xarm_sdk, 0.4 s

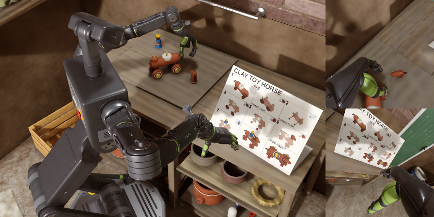R 354 -348 197, 0 0 -100, 100 0 0, 96, tips 15 -12 123, 21 106 124, 4 106 125, -13 107 122, -28 104 102. L 555 295 136, -27 -31 -91, -94 -13 32, 44, tips 15 -17 125, 24 -76 125, 6 -76 125, -10 -40 66, -21 -39 59. Base. Camera -204 -1163 1359, 28 66 -70, 91 -41 -3
right.set_servo_cartesian([354.4, -347.7, 196.5, -179.9, -0.1, 90.0])
right.set_gripper_position(850)
right.move_thumb(15.0, -12.0, 123.1)
right.move_index(21.1, 105.6, 124.2)
right.move_middle(4.0, 106.3, 125.3)
right.move_ring(-12.5, 106.7, 121.6)
right.move_little(-28.1, 104.4, 102.2)
left.set_servo_cartesian([555.1, 295.5, 135.7, 160.9, -14.9, -77.2])
left.set_gripper_position(393)
left.move_thumb(14.8, -16.9, 124.5)
left.move_index(23.9, -76.1, 125.2)
left.move_middle(6.1, -76.4, 125.1)
left.move_ring(-9.8, -40.4, 66.2)
left.move_little(-21.3, -39.4, 59.2)
base.move(0.0, 0.0, 0.0)

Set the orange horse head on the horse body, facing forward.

right.set_servo_cartesian([354.3, -347.8, 196.5, -180.0, -0.1, 90.0])
left.set_servo_cartesian([553.8, 252.1, 131.1, 172.5, -7.9, -91.4])
left.set_gripper_position(391)
left.move_thumb(14.7, -17.5, 124.5)
left.move_index(23.9, -75.5, 125.2)
left.move_middle(6.1, -76.5, 125.0)
left.move_ring(-9.8, -40.4, 66.3)
left.move_little(-21.1, -39.4, 59.3)
base.move(0.1, -0.1, 0.0)
